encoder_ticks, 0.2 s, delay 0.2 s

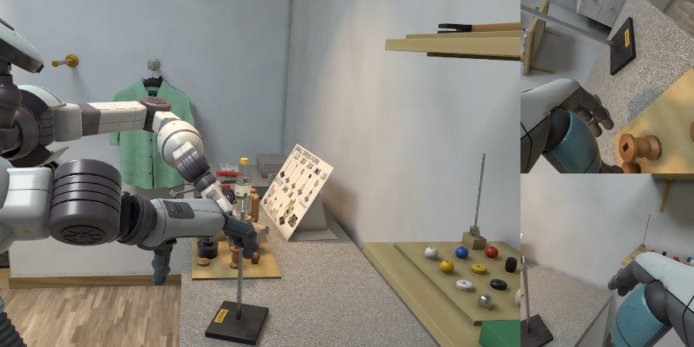R joints -17 98 40 98 140 -44 -22, 680 -447 323, 9 52 -85, 88 35 31, 119, tips 21 -14 152, 30 130 154, 6 130 155. L joints 111 63 -104 126 41 -43 8, 673 191 106, 52 24 -82, -42 91 -1, 56, tips 22 -20 153, 34 -96 155, 9 -96 154. Torso joints 494. Base. Camera 804 -1164 660, -5 97 -25, 100 7 5
1859,3159,2507,3162,3637,1543,1793,119,21,-14,152,30,130,154,6,130,155,3314,2766,862,3483,2513,1558,2144,56,22,-20,153,34,-96,155,9,-96,154,494,0,0,2048

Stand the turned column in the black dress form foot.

1859,3159,2506,3162,3636,1543,1794,119,21,-14,152,30,130,154,6,130,155,3308,2765,863,3481,2505,1560,2150,57,21,-19,153,34,-96,155,9,-96,154,494,0,0,2048
